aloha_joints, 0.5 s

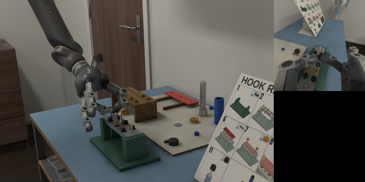R joints -42 45 -35 133 -83 43 -119, 473 -180 138, 16 -85 -51, -98 -19 1, 5, tips 0 -16 157, 30 102 174, 0 12 161, -30 95 177. Torso joints 773. Base. Camera -24 -1138 540, 49 82 -31, 85 -53 -5
[-0.729, 0.787, -0.618, 2.313, -1.451, 0.749, -2.074, 0.03, 0.000, -0.016, 0.157, 0.030, 0.102, 0.174, 0.000, 0.012, 0.161, -0.030, 0.095, 0.177, 0.773, 0.000, 0.000, 0.000]

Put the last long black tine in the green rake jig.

[-0.539, 0.598, -0.560, 2.325, -1.327, 0.574, -2.292, 0.00, 0.000, -0.012, 0.155, 0.030, 0.108, 0.170, 0.000, 0.006, 0.158, -0.030, 0.096, 0.176, 0.773, 0.000, 0.000, 0.000]
